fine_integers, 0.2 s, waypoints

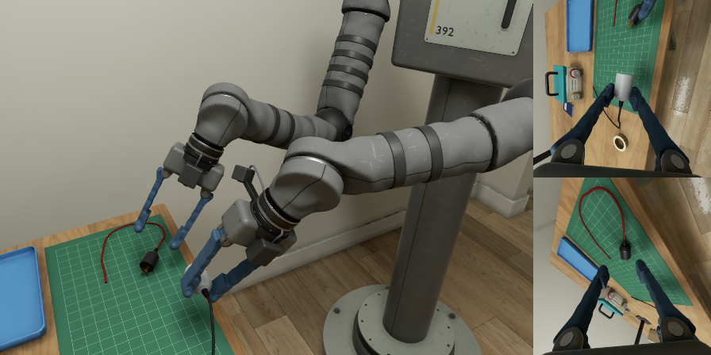R 668 -337 83, 52 -24 -82, -42 77 -49, 54. L 736 -169 103, 39 -49 -78, -68 41 -60, 29. Camera 1053 177 596, -68 -49 -54, -58 82 0
66848,-33704,8272,-7657,25177,-5532,5382,73572,-16859,10303,-13041,25294,-9881,2897

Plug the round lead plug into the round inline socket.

66778,-35134,7682,-7105,26611,-2835,5382,73525,-16926,10261,-13053,25279,-9851,1914
